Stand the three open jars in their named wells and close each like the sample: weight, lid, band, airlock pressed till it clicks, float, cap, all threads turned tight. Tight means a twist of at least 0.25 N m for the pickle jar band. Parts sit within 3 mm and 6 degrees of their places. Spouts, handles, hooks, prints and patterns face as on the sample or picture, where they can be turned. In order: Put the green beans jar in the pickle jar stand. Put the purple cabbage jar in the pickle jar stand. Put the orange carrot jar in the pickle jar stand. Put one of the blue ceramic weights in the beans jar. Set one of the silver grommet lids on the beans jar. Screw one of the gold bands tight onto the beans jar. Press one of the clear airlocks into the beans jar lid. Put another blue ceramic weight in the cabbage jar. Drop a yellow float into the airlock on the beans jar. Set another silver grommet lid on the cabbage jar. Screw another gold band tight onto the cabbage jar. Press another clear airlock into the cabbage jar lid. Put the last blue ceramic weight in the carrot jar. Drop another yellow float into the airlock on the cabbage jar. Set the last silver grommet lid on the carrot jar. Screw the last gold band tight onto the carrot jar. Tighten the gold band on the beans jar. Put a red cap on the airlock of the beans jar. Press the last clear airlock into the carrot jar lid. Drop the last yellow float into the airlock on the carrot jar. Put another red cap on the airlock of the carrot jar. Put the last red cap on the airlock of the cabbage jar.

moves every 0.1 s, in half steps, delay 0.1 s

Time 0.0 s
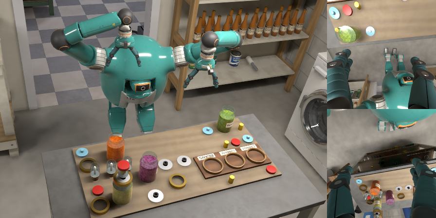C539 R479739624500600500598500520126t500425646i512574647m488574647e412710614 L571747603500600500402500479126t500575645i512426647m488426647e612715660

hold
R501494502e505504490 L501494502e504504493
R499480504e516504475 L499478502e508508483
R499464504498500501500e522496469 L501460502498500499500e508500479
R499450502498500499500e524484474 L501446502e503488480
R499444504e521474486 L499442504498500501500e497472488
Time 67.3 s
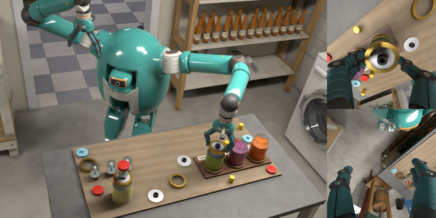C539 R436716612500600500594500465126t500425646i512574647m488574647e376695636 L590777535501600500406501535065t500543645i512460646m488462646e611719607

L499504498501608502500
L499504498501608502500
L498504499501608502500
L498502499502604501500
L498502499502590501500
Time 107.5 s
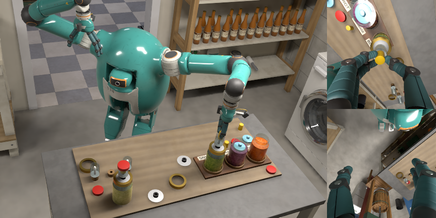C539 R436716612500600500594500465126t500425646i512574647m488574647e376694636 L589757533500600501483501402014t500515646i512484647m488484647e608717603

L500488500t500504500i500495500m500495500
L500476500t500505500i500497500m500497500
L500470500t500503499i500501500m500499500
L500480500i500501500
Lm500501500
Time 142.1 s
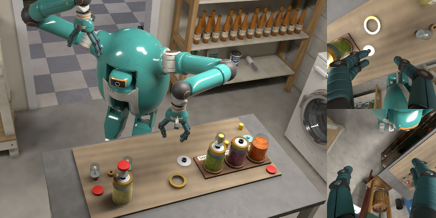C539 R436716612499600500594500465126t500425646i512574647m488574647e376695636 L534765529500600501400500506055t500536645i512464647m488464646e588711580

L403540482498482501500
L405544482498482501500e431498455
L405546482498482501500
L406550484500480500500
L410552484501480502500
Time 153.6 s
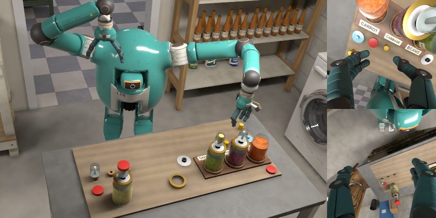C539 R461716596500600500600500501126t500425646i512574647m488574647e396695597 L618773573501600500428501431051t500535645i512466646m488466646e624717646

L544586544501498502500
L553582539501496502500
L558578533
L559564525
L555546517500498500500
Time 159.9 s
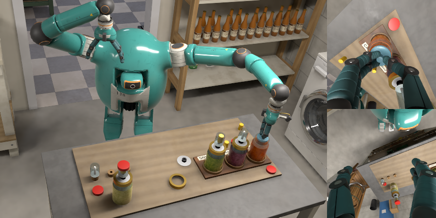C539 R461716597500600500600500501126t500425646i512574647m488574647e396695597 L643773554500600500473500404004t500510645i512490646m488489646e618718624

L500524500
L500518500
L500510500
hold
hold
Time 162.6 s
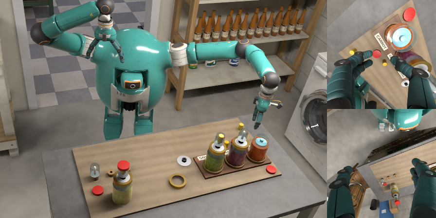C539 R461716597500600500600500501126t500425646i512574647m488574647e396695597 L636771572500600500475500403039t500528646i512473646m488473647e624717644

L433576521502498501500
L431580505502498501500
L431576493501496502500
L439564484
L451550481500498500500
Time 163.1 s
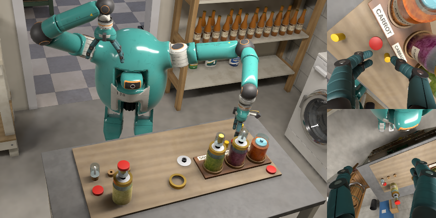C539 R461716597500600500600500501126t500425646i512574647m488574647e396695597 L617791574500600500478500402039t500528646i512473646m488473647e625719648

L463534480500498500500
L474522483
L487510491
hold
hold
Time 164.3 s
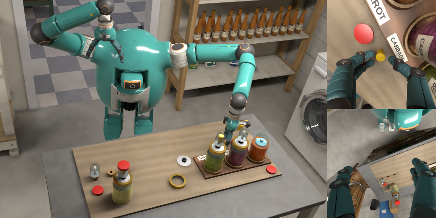C539 R461716597500600500600500501126t500425646i512574647m488574647e396695597 L610803571500600499479499402028t500522646i512477646m488477647e624720640

L500512500t500494500i500505500m500505500
Lt500494500i500505500m500505500
Lt500494500i500505500m500505500
Lt500494500i500505500m500505500
Lt500500499i500499500m500503500
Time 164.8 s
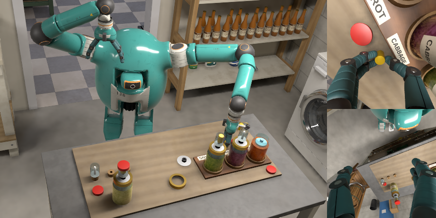C539 R461716597500600500600500501126t500425646i512574647m488574647e396695597 L610805571500600499479499402014t500515646i512483647m488484647e624720640

Lt500496498i500502499m500503499
Lt500493497i500505498m500505498
Lm500504498
Lt500495498i500504499m500503498
L500498500
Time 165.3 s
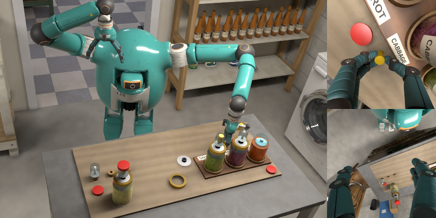C539 R461716596500600500600500501126t500425646i512574647m488574647e396695597 L610805571500600499479499402012t500513645i512484647m488485647e624720640

L500492500t500497499i500503499m500503499
L500482500
L500466500500498500500
L500450500500496500500m500503499
L499430498501494502500
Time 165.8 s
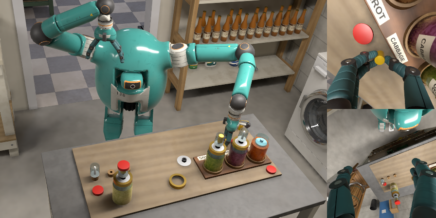C539 R461716596500600500600500501126t500425646i512574647m488574647e396695597 L610801571500600499479499402012t500514646i512484647m488484647e624720641

L501414496502494501500
L502404493502494499500
L503398489500492500500
L504396484500492500500
L506398477502494499500
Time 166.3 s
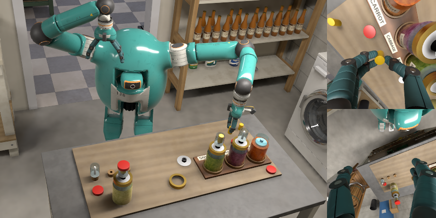C539 R461716597500600500600500501126t500425646i512574647m488574647e396695597 L610775569500600499486499401012t500514646i512484647m488485647e623717642

L508402469502494499500
L509408460500492500500e478474452
L513418444500492500500e468468441
L518430432500494500500
L517460430500494500500
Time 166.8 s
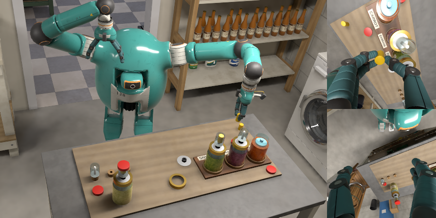C539 R461716597500600500600500501126t500425646i512574647m488574647e396695597 L613752559500600500492500400012t500514646i512484647m488485647e619711632

L517488435500492500500
L513508452
L509516472499496498500
L505512488
hold
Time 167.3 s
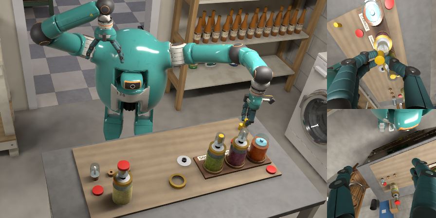C539 R461716596500600500600500501126t500425646i512574647m488574647e396695597 L616749545500600501497501400012t500514646i512484647m488485647e610709617

L500502500
hold
hold
hold
L501508496502500499500
L500518492503500497500
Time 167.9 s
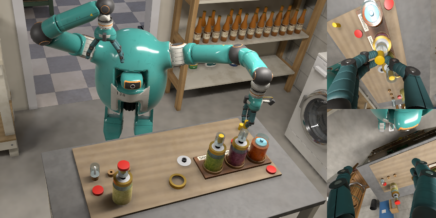C539 R461716597500600500600500501126t500425646i512574647m488574647e396695597 L617749545500600500498500400012t500514646i512484647m488485647e610710617

L500522494
L499520496
L500520500
L500520500
L500516500
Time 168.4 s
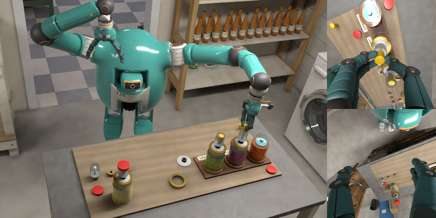C539 R461716597500600500600500501126t500425646i512574647m488574647e396695597 L616754543501600502498502400012t500514646i512484647m488485647e610711616

L500508500
hold
hold
L501502502t500498500i500502500m500501500
Lt500501500i500501500m500501500
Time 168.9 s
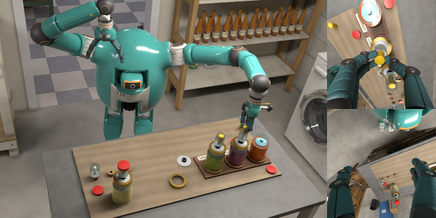C539 R461716597500600500600500501126t500425646i512574647m488574647e396695597 L617757543501600502498502400013t500514646i512484647m488485647e611712616

L500502500t500501500i500498500m500498500
L500500500t500503500i500497500m500497500
L500494500t500503500i500496500m500496500
L500486500
L500478500t500503500i500500499m500499500
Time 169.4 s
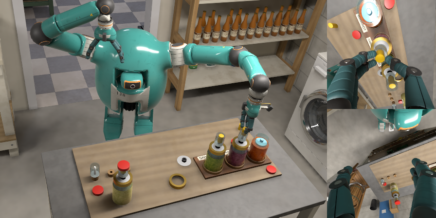C539 R461716596500600500600500501126t500425646i512574647m488574647e396695597 L617756544501600502498502400019t500517646i512481647m488481647e611712616

L500472500i500501500
L500480500i500501500
hold
hold
hold
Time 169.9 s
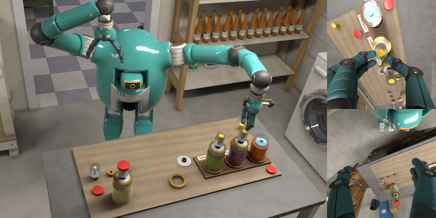C539 R461716597500600500600500501126t500425646i512574647m488574647e396695597 L617752544501600502498502400022t500520646i512481647m488481647e610711615

hold
L496494501t500504500i500497500m500497500
L492488507t500509500i500492500m500492500
L479486521500498500500i500492500
L462490534500496500500
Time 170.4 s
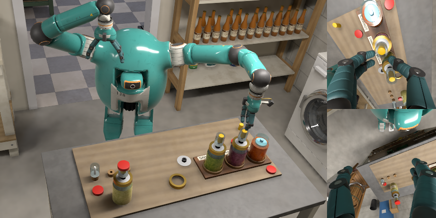C539 R461716596500600500600500501126t500425646i512574647m488574647e396695597 L614750545501600502498502400035t500527646i512475647m488475647e611710617

L441500542500494500500
L423512543500492500500
L410530534501492502500e513498530
L407546523499492502500
L410562512501492502500
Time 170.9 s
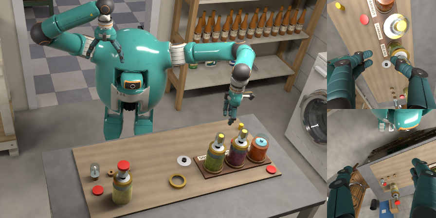C539 R461716597500600500600500501126t500425646i512574647m488574647e396695597 L596754555501600501504501400039t500529646i512473647m488473647e615709625

L415570502501492502500
L419576492501492502500
L425580484500492500500
L431586476500492500500
L435588471498492501500e473514450
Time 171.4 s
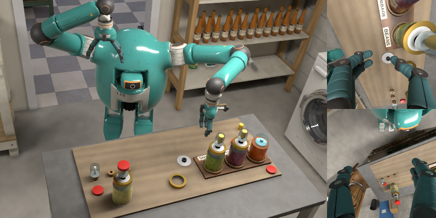C539 R461716597500600500600500501126t500425646i512574647m488574647e396695597 L574774553501600501511501401039t500529646i512473647m488473647e613712619

L442588467499492502500e467518445
L448586463499492502500e465524444
L459580466498492501500
L468566470498494501500
L479546477498494501500
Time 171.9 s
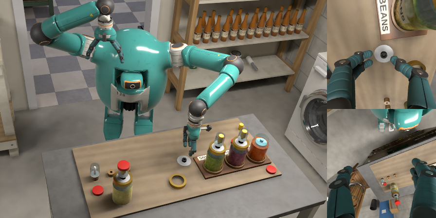C539 R461717596500600500600500501126t500425646i512574647m488574647e396695597 L561796545500600500519500402039t500529646i512473647m488473647e604718604

L487532483
L493516492498498501500
hold
hold
hold
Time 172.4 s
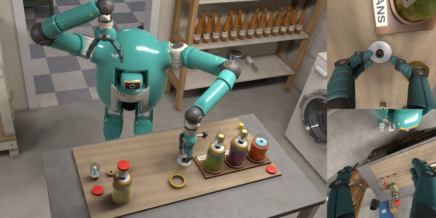C539 R461716597500600500600500501126t500425646i512574647m488574647e396695597 L558802542500600500521500402039t500529646i512473647m488473647e601721600

hold
L501510502502500499500t500493500i500505500m500506500
L499522504
L499526502t500493500i500505500m500506500
L500524500t500493500i500505500m500506500
L500516500t500493500i500505500m500506500
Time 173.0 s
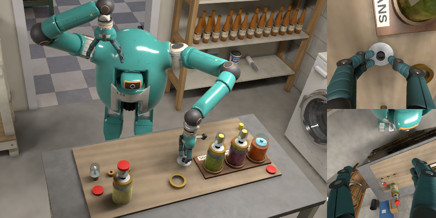C539 R461716596500600500600500501126t500425646i512574647m488574647e396695597 L558806542500600500521500402028t500522646i512477647m488478647e601723599

L500510500t500493500i500505500m500506500
Lt500493500i500505500m500506500
Lt500496500i500505500m500501500
Lt500499499i500506500m500501499
Lt500493497i500504499m500506498
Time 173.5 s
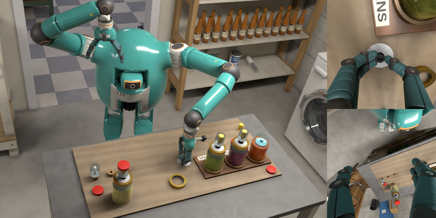C539 R461716597500600500600500501126t500425646i512574647m488574647e396695597 L558808542500600500521500402015t500515647i512483647m488483648e600724598

Lt500488495i500507497m500510497
Lt500484493i500509496m500512496
Li500510496
Lt500487494
hold
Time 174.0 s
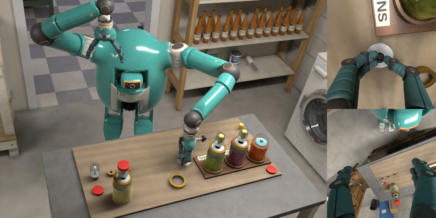C539 R461716597500600500600500501126t500425646i512574647m488574647e396695597 L558808542500600500521500402011t500513645i512484647m488485647e600724598

L500494500
L501486504
L507478519t500489496i500508497m500509497
L517474537t500491496i500507497m500507497
L528468554
L540464566500498500500
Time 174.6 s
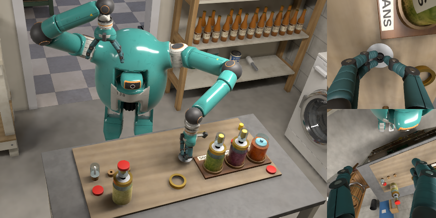C539 R461716596500600500600500501126t500425646i512574647m488574647e396695597 L559804546500600500521500402011t500513645i512484647m488485647e603722602

L550460573
L557456573
L561452568i500508497m500508497
L568452562t500491497i500507498m500508498
L574452554t500490496i500508497
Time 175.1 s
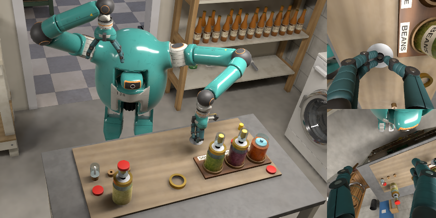C539 R461716597500600500600500501126t500425646i512574647m488574647e396695597 L575791566500600500522500402011t500513645i512484646m488485646e619717628

L580454546t500488495i500509497m500509497
L585452536502498501500t500487494i500510496m500511496
L589454526
L592456515t500487495
L595458504t500491497i500507498m500507498
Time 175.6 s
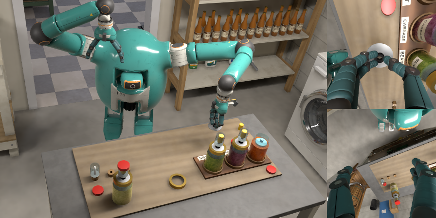C539 R461716597500600500600500501126t500425646i512574647m488574647e396695597 L595780576499600500523501403011t500512645i512484646m488485647e624717645

L595464491
L594468481499498498500t500490496i500508497m500508497
L595474468t500488495i500509496m500510496
L592480459t500487494i500510496m500511496
L587486448500500500500t500488495i500509497m500509497e486492446
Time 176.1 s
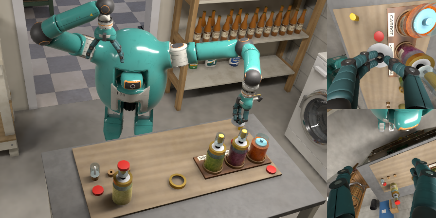C539 R461716597500600500600500501126t500425646i512574647m488574647e396695597 L620770573500600500524501403011t500513646i512484646m488485647e624717647

L580492439t500487494i500510496m500510496e481490433
L568496439e477496429
L551504448499498498500e477500434
L536506458i500510497
L523502471t500489495i500508497m500509497
